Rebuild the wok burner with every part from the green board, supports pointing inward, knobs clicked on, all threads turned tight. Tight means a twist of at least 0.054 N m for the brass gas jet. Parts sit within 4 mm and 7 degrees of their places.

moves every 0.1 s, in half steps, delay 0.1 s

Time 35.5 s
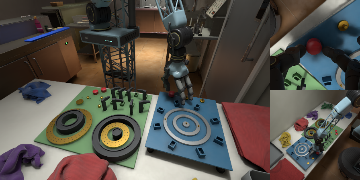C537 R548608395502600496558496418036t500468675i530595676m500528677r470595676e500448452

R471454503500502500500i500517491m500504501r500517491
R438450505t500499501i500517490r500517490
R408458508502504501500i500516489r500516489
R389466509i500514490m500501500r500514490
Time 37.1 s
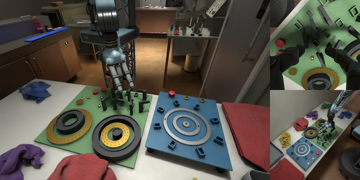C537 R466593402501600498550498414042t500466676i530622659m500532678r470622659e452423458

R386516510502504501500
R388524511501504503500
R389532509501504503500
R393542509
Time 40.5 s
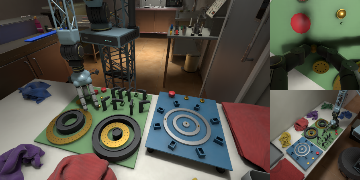C537 R424624406500600501546501411010t500479676i530618663m500513678r470618663e427442432

R501486498i500493505r500493505
R503462499t500507498i500493505r500493505
R507436499i500493505m500491496r500493505
R522416489499496502500
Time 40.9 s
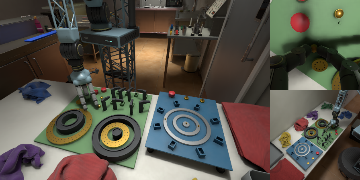C537 R424619406500600500546500411010t500481676i530609669m500514678r470609669e427437437

R537408483500492500500i500499501r500499501
R559416470500488500500
R575430463500484500500e551466544
R589450456502482501500
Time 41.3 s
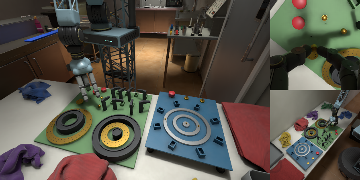C537 R433602401500600499552499414010t500480676i530606672m500514678r470606672e435426450

R597464453502480501500
R597478451500480500500
R600486450500478500500
R604494451501478498500
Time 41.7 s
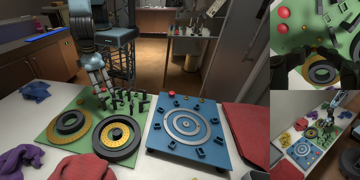C537 R452595391499600500563500423010t500481676i530606672m500514678r470606672e445427450

R603500448501478498500
R600506450498480499500
R602510450498480499500
R603512453498480499500
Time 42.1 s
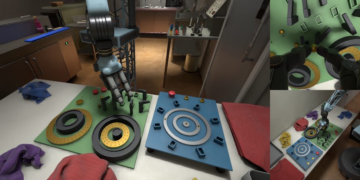C537 R473595381499600500574501433010t500481676i530606672m500514678r470606672e454433444

R600514450499478497500
R599518451499478497500e549544468
R599520451500480500500e552548467
R599522451500480500500e550552466
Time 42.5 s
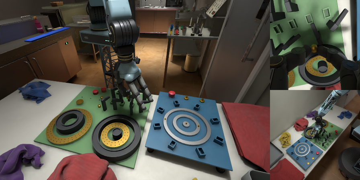C537 R494598371500600500584501445010t500481676i530606672m500514678r470606672e464442437

R599524451498480499500
R595526452498478499500
R598526453498478499500
R588526458499482497500
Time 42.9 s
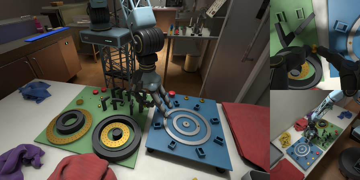C537 R514603361499600501591501458010t500481676i530606672m500514678r470606672e474454430

R575524463499486497500
R555518470498488499500
R543514479498490499500
R529508486
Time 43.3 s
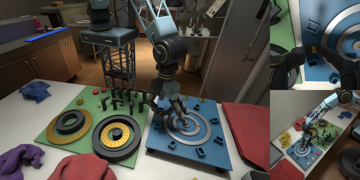C537 R528608353499600500595501468010t500481676i530606672m500514678r470606672e480464425

R516506493498496499500
R506500496
hold
hold
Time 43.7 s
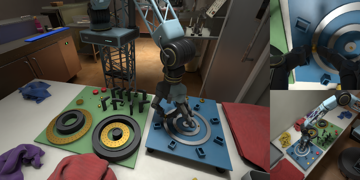C537 R532609352499600500595501470010t500481676i530606672m500514678r470606672e482465425

hold
hold
hold
R498504499
R499506497
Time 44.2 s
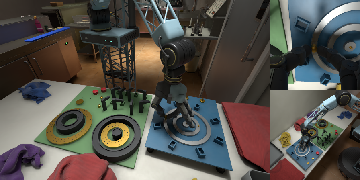C537 R532609352499600500595500470010t500481676i530606672m500514678r470606672e481466425

R499510497
R498510499
R497510501
R499508502
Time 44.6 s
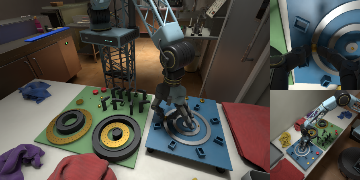C537 R532611352499600500595500470009t500480676i530606672m500513677r470606672e482467424

R500504500
hold
hold
R500500500
hold
hold
hold
R500500500
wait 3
Rm500492498
Rt500503499m500496499
R500502500t500499500i500501500m500500499r500501500
Rm500500499
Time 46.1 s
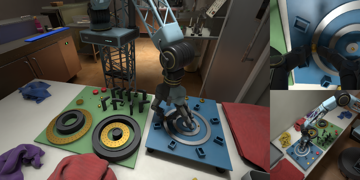C537 R532611352499600500595500470010t500480676i530606672m500514678r470606672e482467424

Rt500499500m500501500
Rt500499500i500500501m500501500r500500501
Rt500498500i500498502m500502500r500498502
Rt500498500i500499501m500503500r500499501
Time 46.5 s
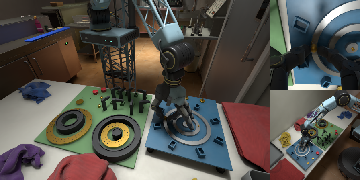C537 R532611351499600500595500470013t500478676i530607671m500515677r470607671e482467424

Rt500498499
R504502500501500498500t500499500i500505497m500502501r500505497
R513504499t500501500i500508495m500502501r500508495
R519504507i500514490m500502500r500514490
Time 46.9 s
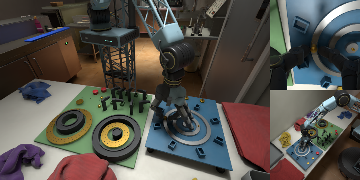C537 R532612351500600500595500470018t500476676i530607671m500518678r470607671e482468423

R522502522
R503502529t500504499i500506495m500501500r500506495
R472502526t500506499i500504497r500504497
R458500507t500504499i500504497r500504497
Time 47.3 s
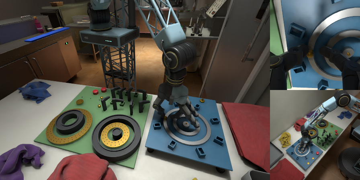C537 R534612355500600500595500470020t500476676i530616665m500519678r470616665e482465425

R470498484t500501499
R486500466t500499500i500506495r500506495
R484502459t500499500
R497500464m500495499
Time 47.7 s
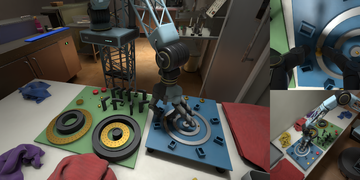C537 R529612352500600500595500470023t500478676i530621660m500524679r470621660e479467423

R528500473
R543500494i500501499r500501499
R530502521m500500499
R514498536i500501499m500501500r500501499
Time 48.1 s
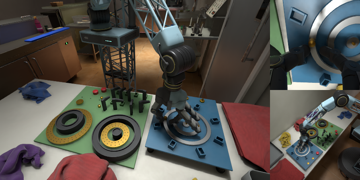C537 R533612348500600500595500470020t500476676i530623659m500519678r470623659e482470422

R517498543i500502498m500501500r500502498
R502500538t500505499r500503497
R474498528i500503497
R457498506t500505499
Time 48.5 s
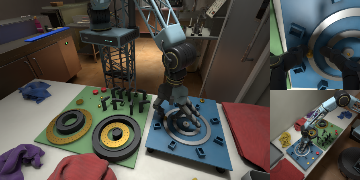C537 R534612355500600500595500470021t500476676i530622660m500520678r470622660e482465425

R468498483t500501499i500504496r500504496
R486502466t500499500
R484502459t500499500
R499500465m500495499r500505496
